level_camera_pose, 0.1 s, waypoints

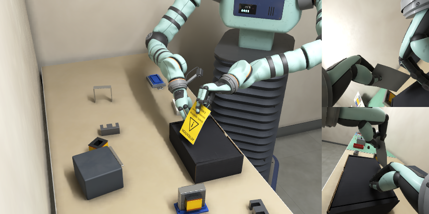R 101 655 984, 44 86 -25, -28 -14 -95, 0, tips 13 36 104, 18 44 105, 4 41 105. L 111 569 915, -43 69 -58, 62 69 36, 0, tips 13 -36 104, 14 -43 105, 5 -38 52. Base. Camera 1542, 0 52 86, 100 1 0
R525664496544586475472486405000t500500500i500500500m500500500 L528642479457569442562569536000t500500500i500500500m500500500 B500500500

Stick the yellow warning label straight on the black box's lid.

R519662496540590483476493403000t500503498i500498500m500499500 L532643480449569448566570528000t502490496i502511495 B500499501
